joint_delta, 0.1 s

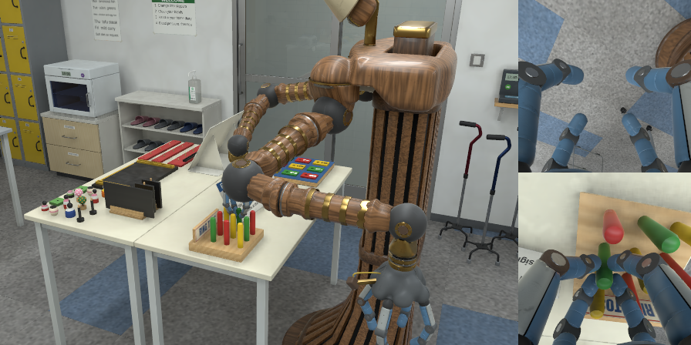R joints 13 80 -108 110 73 -77 46, 477 104 880, 0 0 -100, 57 82 0, 20, tips 0 -20 179, 19 0 180, 0 20 180, -20 0 180. L joints 71 80 92 106 -79 -91 -10, -225 738 995, 0 0 -100, 97 -23 0, 80, tips 0 49 179, 49 0 179, 0 -50 179, -50 0 179. Torso joints 385. Base. Camera -312 1719 1755, 37 -85 -37, -92 -40 1

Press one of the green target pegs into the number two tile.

R500500500500500500500482t500514493i482500488m500480488r518500488 L500500500500500500500499t500500501i500500500m500500500r500500500 B500500500
